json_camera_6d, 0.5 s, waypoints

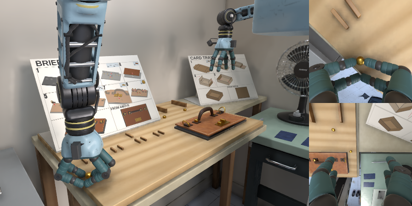R 319 -164 984, 0 97 25, 74 -17 65, 112, tips 19 -66 131, 19 66 131, -19 66 131, -19 -66 131. L -156 188 486, 2 97 26, 100 -2 2, 13, tips 19 14 109, 19 -15 108, -19 -7 109, -19 7 109. Base. Camera 314, -1 -97 -26
{"right": {"position": [0.319, -0.164, 0.984], "rotation": [-0.674, -0.183, 0.715, 0.738, -0.168, 0.653], "gripper": 0.112, "thumb": [0.019, -0.066, 0.131], "index": [0.019, 0.066, 0.131], "middle": [-0.019, 0.066, 0.131], "ring": [-0.019, -0.066, 0.131]}, "left": {"position": [-0.156, 0.188, 0.486], "rotation": [-0.030, -0.257, 0.966, 0.999, -0.023, 0.025], "gripper": 0.013, "thumb": [0.019, 0.014, 0.109], "index": [0.019, -0.015, 0.108], "middle": [-0.019, -0.007, 0.109], "ring": [-0.019, 0.007, 0.109]}, "base": [0.000, 0.000, 0.000]}

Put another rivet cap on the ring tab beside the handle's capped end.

{"right": {"position": [0.319, -0.164, 0.984], "rotation": [-0.674, -0.183, 0.716, 0.739, -0.164, 0.653], "gripper": 0.112, "thumb": [0.019, -0.067, 0.131], "index": [0.019, 0.066, 0.131], "middle": [-0.019, 0.066, 0.131], "ring": [-0.019, -0.067, 0.131]}, "left": {"position": [-0.156, 0.181, 0.484], "rotation": [-0.027, -0.250, 0.968, 1.000, -0.017, 0.024], "gripper": 0.000, "thumb": [0.019, 0.011, 0.107], "index": [0.019, -0.010, 0.105], "middle": [-0.019, -0.004, 0.105], "ring": [-0.019, 0.004, 0.106]}, "base": [0.000, 0.000, 0.000]}
